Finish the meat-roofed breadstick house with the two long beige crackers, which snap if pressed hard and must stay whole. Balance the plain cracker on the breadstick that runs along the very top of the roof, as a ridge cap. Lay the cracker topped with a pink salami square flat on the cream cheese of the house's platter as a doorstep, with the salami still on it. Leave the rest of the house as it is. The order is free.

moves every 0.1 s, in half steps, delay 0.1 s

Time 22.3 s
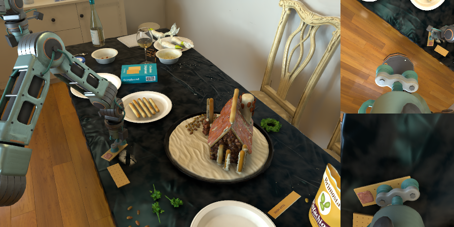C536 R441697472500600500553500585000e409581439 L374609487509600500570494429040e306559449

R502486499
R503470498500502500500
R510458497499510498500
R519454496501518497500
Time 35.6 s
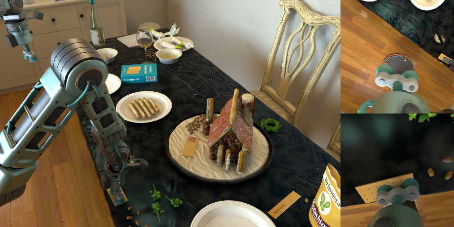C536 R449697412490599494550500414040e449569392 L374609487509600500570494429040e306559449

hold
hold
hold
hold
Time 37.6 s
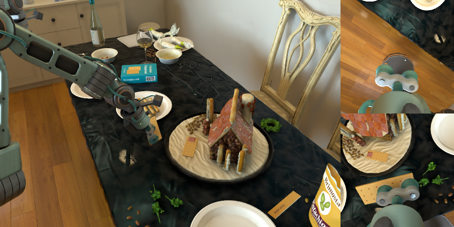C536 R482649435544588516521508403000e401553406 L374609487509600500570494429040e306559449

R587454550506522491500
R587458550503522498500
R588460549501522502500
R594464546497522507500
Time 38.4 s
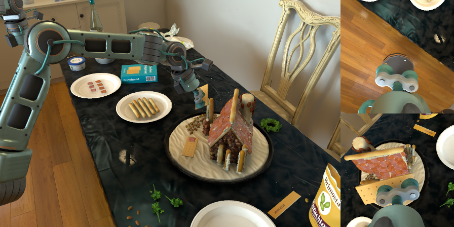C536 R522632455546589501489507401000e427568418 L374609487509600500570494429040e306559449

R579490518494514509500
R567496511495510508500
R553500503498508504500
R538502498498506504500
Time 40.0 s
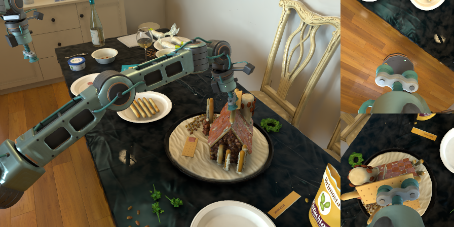C536 R547639456534594490475499403000e458600419 L374609487509600500570494429040e306559449

R500512500
hold
hold
hold
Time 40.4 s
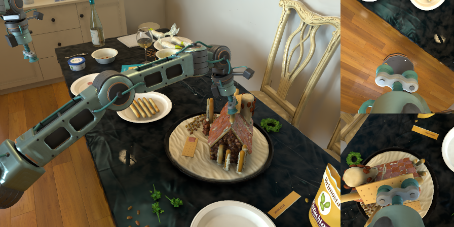C536 R547642457534594490475499403000e458600419 L374609487509600500570494429040e306559449

hold
R499502498
R502506499
hold
R500502500
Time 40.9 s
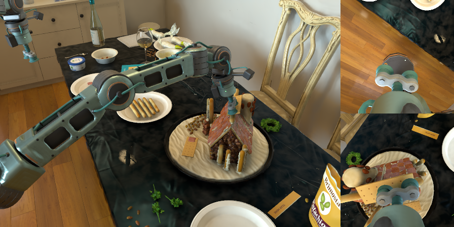C536 R547643456534594490476499403000e458600419 L374609487509600500570494429040e306559449

hold
hold
hold
hold
R500500500500500500530
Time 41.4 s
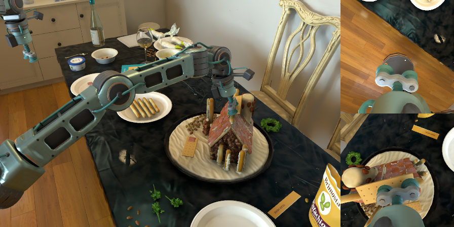C536 R547643456534594490475499403000e458601419 L374609487509600500570494429040e306559449

hold
hold
hold
hold
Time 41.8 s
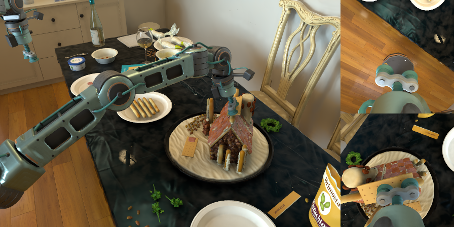C536 R547643456534594491475499403040e458601419 L374609487509600500570494429040e306559449

R499496498
R499488498
R495478499
R486468497502500499500
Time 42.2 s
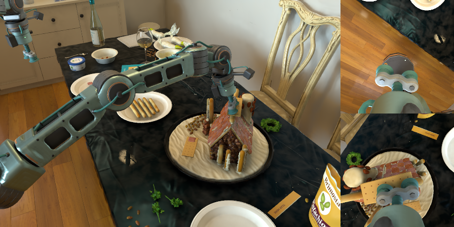C536 R547642456534594490475499403040e458600419 L374609487509600500570494429040e306559449

R470458490509498495500
R455452480515498491500
R444456469523496484500
R440466464528494481500
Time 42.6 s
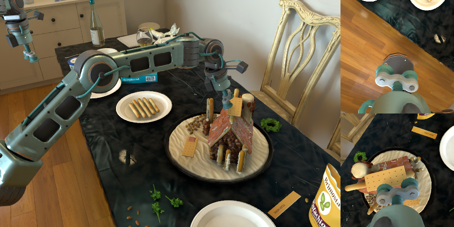C536 R540633454539592499477508403040e450585417 L374609487509600500570494429040e306559449

R440478459530494480500
R443488460528494481500
R444492461526494482500
R448494464525494483500
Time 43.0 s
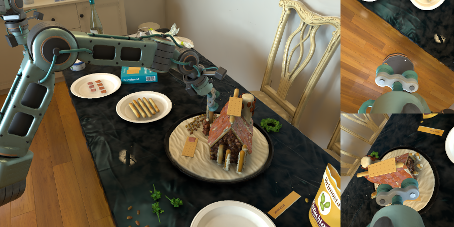C536 R527629446552583520485533407040e433562404 L374609487509600500570494429040e306559449

R454496470521496488500
R465500477514498492500
R481502488
hold
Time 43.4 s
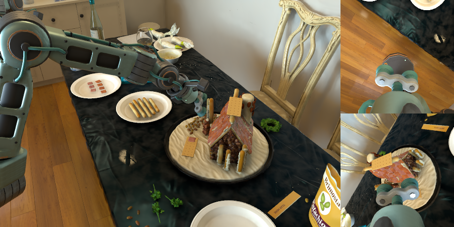C536 R518628440559574532491546412040e424554393 L374609487509600500570494429040e306559449

R500500500500500500500
hold
hold
hold
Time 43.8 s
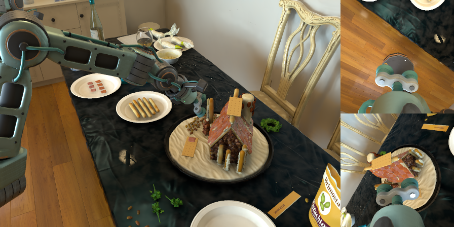C536 R518628440559574533491546412040e423554392 L374609487509600500570494429040e306559449

hold
hold
hold
hold
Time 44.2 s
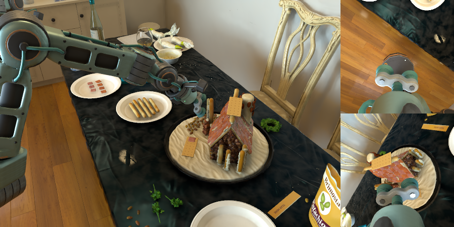C536 R518628440559574533491546412040e423554392 L374609487509600500570494429040e306559449

hold
hold
hold
hold
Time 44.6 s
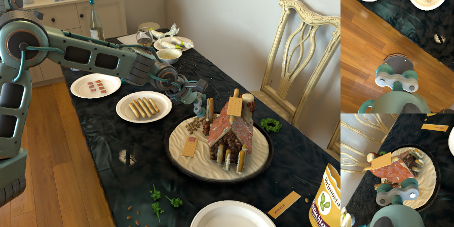C536 R518628440559574533491546412040e423554392 L374609487509600500570494429040e306559449

done
